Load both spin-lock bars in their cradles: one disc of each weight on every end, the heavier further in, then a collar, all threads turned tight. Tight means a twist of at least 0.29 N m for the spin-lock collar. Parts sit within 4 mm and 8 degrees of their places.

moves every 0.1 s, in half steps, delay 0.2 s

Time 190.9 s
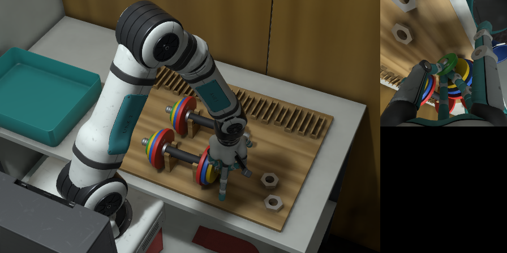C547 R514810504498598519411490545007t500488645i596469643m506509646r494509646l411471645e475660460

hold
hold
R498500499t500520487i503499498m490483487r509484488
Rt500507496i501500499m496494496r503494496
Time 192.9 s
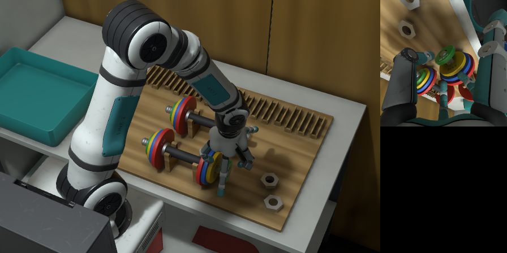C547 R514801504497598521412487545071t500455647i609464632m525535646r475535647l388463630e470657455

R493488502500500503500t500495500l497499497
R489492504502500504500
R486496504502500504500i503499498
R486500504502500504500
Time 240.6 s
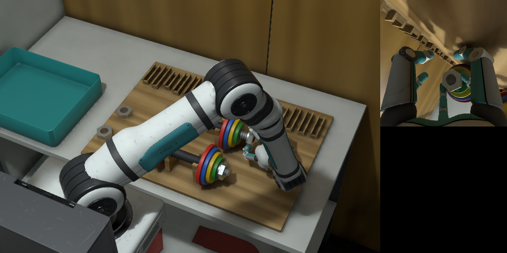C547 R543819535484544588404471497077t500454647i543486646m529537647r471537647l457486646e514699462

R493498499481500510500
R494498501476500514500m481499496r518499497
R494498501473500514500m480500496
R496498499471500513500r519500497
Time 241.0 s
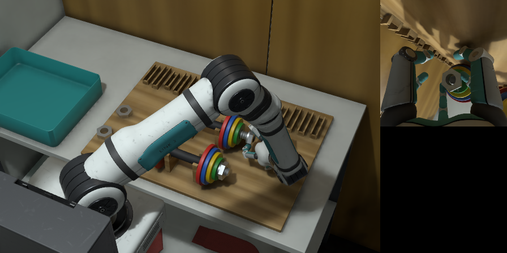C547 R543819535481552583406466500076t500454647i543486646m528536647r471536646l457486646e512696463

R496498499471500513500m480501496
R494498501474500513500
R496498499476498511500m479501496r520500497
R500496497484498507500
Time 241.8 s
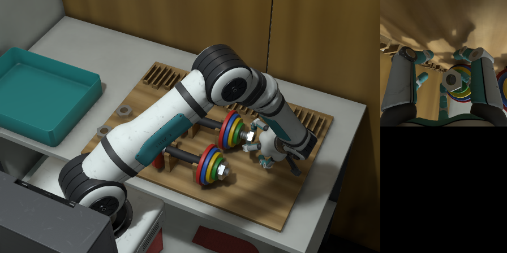C547 R543820534472570565412455511078t500454647i543486646m528538647r471538647l457486646e508692466

Rr522496495
Rm478496494
Rr522495494
Rt500498500i502499500m479497494r521496494l498499500
R501496496t500494500i506498500m481500495r519499495l494498500
R500496497t500491500i509497500m483503496r517503496l491497500
R501494496t500490500i510497500m486506497r514506497l490497500
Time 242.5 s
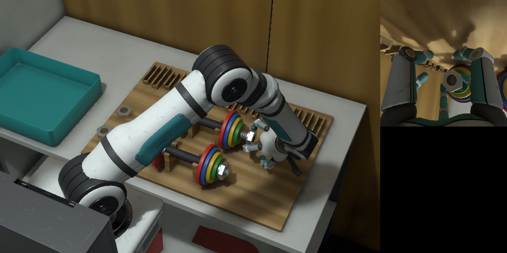C547 R543820534472571565411455511081t500454647i544486646m528540647r471540647l456486646e509693466

Rt500492500i508497500m488507497r513507497l492497500
R501494496m489507497r512507497
R499492494m490507497r511506497l498499500
R501492493m491506498r510506498
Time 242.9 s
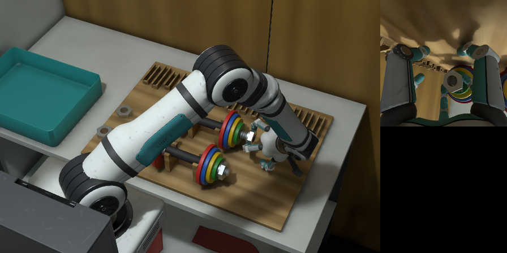C547 R544821534473571565411455512092t500443647i554483646m528544646r471544647l446482646e509693466

R502494494m491505498r509505498
R504496495m491504499r509504499
R505494494m491504499r509504499
R514492489m494501500r508503499
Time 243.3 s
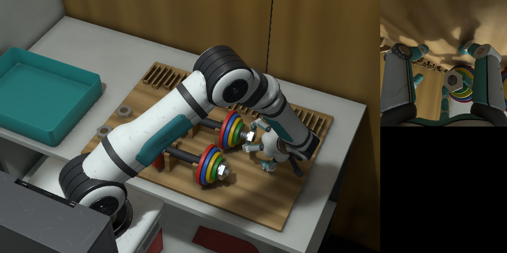C547 R544820533473571565411455512100t500441647i556482646m529550645r471549646l444482646e509693466

R521490484m495500500r506500500
R518484484502498501500m495497500r505498500
R507478488503494503500m495496500r504496500
R492474491506480505500m497495500r501496500
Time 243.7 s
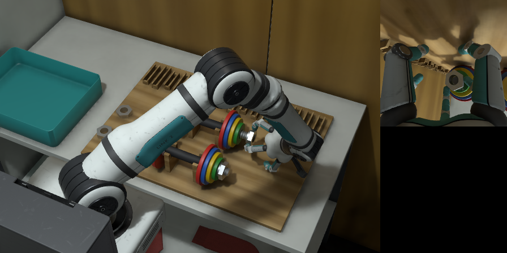C547 R547820532472571565411455511106t500441647i556482646m530554646r471554646l444482646e510693464

R476472491511466506500m505496501r493497501
R466468491515458507500m508497501r491497501
R459466490515454507500m507499500
R464470491512460507500m504500500
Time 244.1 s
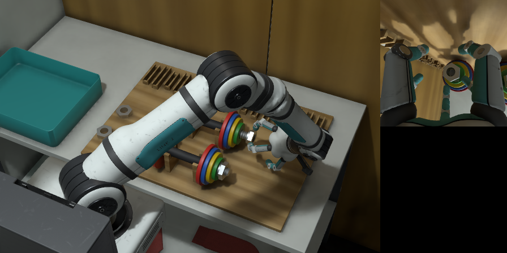C547 R546814530461567564412452496099t500441647i556482646m527549646r472549646l444482646e511694463

R474476494509470508500
R483486496506480505500
R490492497504490501500
R494494498502496501500
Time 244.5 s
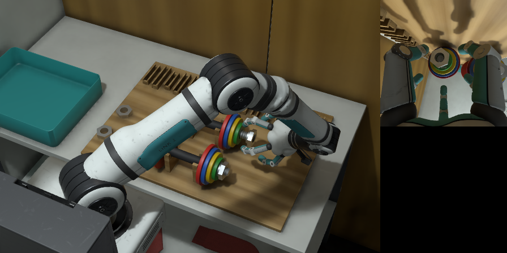C547 R538808528441559555420450467102t500441647i556482646m534548647r466547647l444482646e512697464

hold
R497498500500498500500
hold
hold
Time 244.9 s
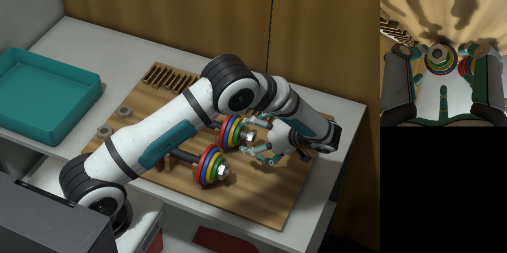C547 R537807527437557553422449463102t500441647i556482646m534548647r466547647l444482646e512697464

hold
Rt500505501i499501501m500499501r501499501l501501501
Rt500524505i492504505m495493505r505494504l508505505
Rt500547502i481509508m488483508r512486508l518510508
Rt500563491i475512508m483478507r519478507l524514507
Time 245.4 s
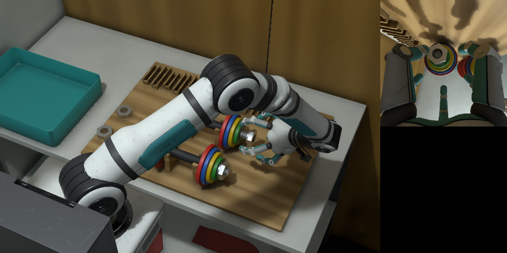C547 R537807528437557553423449462099t500444648i556482647m534547647r466547647l445482647e512697465

Rt500559480i476511504m484479504l524512504
Rt500535483
Rr504495500l511504499
Rt500502498i495502499m497496499r502498499l505502498
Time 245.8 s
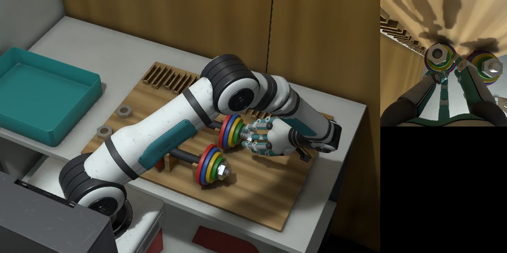C547 R537807528437557553422449462037t500507643i535492656m521529656r481530656l464494656e512697465

Rt500494504i491502492m496494492r506490491l507501492
Rt500490507i494499476m495492475r505490476l506498477
Rt500488508i498497460m500499459r499497460l501495461
Rt500484510i508494463m505507462r495506462l492493463
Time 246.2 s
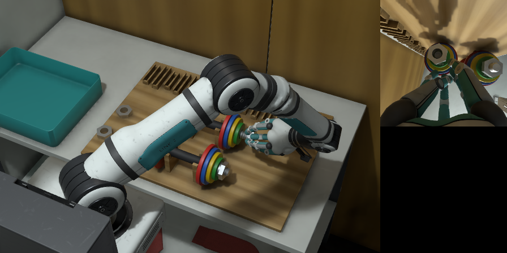C547 R537807528437557553422449462023t500518636i519498651m511516651r490518650l480499650e512697465

Ri510495478m504509475r497507478l491495480
Rt500488507m501504489
Rt500496502i504499497m502503497r498503497l497499497
Rl498499497
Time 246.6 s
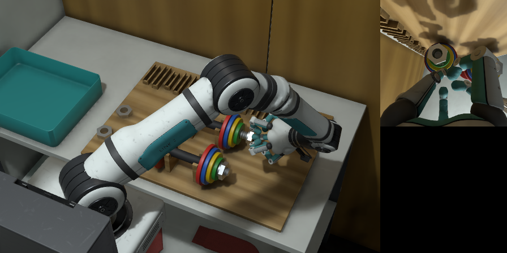C547 R537807528437557553422449462019t500503645i523492610m515519610r485520611l477493611e512697465

R496514492m501502500
R494540482
R490558481
R484564492
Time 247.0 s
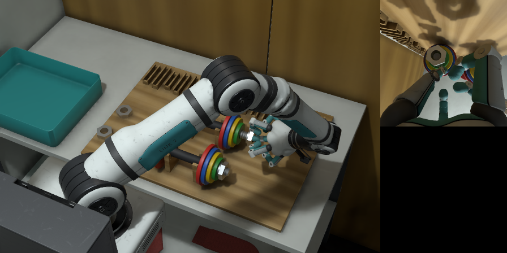C547 R536810527437557553422450462020t500500646i526492608m516521608r484522609l474492608e513698465

R482546509
R484514526
R489478527
R493452512
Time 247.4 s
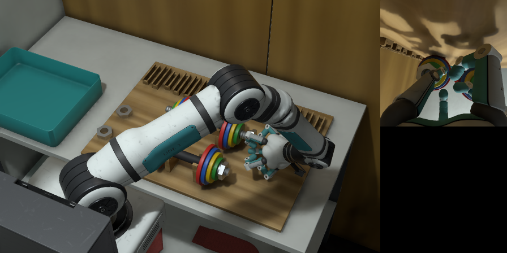C547 R533821527437557553423449462021t500500646i526492608m516522608r484522609l474492608e515705466

R501442514
R510448532
R517470545t500497502
R522496552t500496502
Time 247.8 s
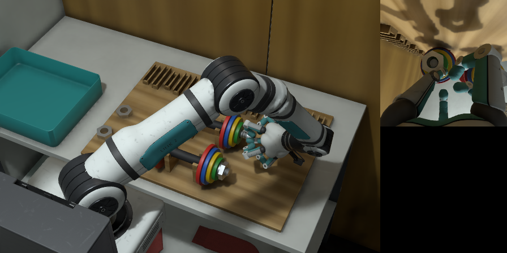C547 R533813530437557553422450462022t500503645i526492608m516522608r484522609l474492608e512700467

R520522545t500494503
R516544531t500493504
R516546518
R520536511t500488507
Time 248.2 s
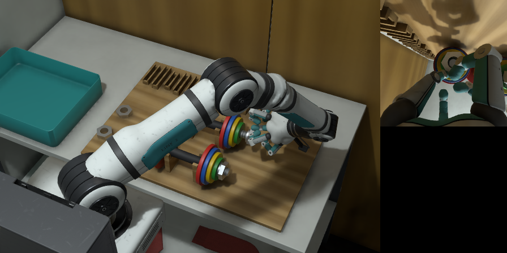C547 R538812541437557553423449462027t500509640i526492608m516522608r484522609l474492608e512705471

R518490494501502498500t500492504
R505440463t500498501
R486436435t500502499
R466476418t500504498
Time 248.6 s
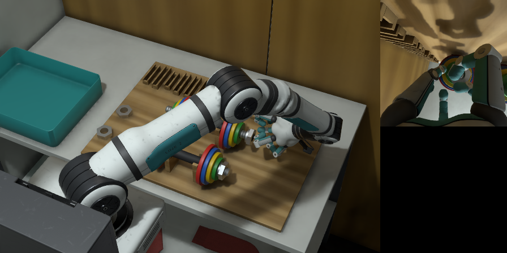C547 R542814542437557553422450462023t500496648i526492608m516522608r484522609l474492608e515712472

R458530428
R463576457
R472574490
R480530518
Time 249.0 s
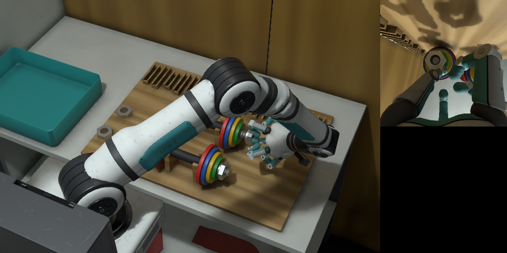C547 R535813527438557554422450463021t500500647i526492608m516522608r484522609l474492608e513700465

R488482524
R493452515
R501444514
R513448531
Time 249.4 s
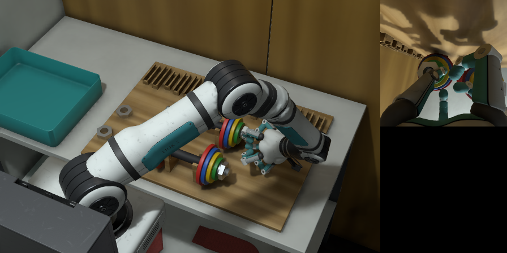C547 R532818529437557553422450462021t500501646i526492608m516522608r484522609l474492608e514704468

R519470546t500497502
R521496553t500495503
R520522545
R515544533
